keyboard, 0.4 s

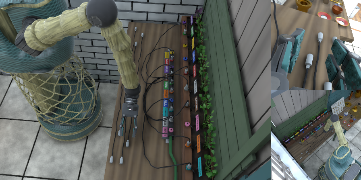R -36 1165 545, -10 42 -90, -99 -1 11, 50. Base. Camera 1246, 0 82 57, 100 0 0

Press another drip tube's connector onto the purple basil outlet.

> d1 f20 s8 i1 x27
